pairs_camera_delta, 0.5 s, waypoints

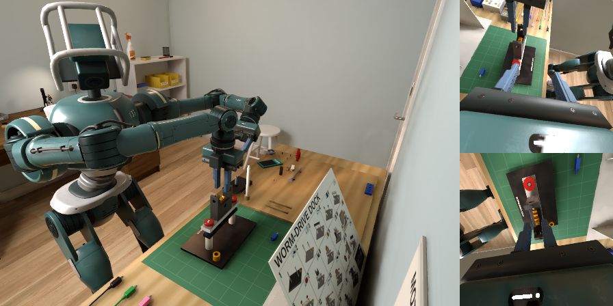R -23 97 830, -3 91 42, 86 24 -45, 22. L 6 -5 964, -46 80 -38, -84 -26 47, 68. Base. Camera 637, 3 -91 -42

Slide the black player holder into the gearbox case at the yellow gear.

R: position x=+0 y=-7 z=-3 | L: position x=+1 y=-4 z=+1 rotation rx=+1.6 ry=+0.8 rz=-1.0 | base forward=+0 left=+0 turn_left=+0.0
